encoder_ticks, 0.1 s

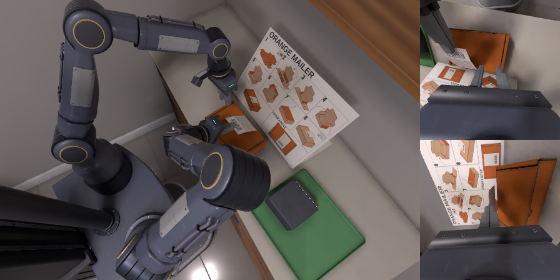R joints -14 48 30 125 -123 75 45, 480 -25 154, 86 -8 -50, -50 5 -87, 0. L joints -17 41 -3 80 -7 61 12, 532 69 162, -2 -21 -98, 10 97 -21, 28. Torso joints 554. Base. Camera 231 -288 865, 21 35 -91, 78 -62 -6
1889,2589,2390,3476,653,2905,2556,0,1859,2519,2014,2963,1974,2743,2183,28,554,0,0,2048

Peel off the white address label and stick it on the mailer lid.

1889,2589,2390,3475,654,2905,2557,0,1858,2519,2014,2963,1974,2743,2183,28,554,0,0,2048
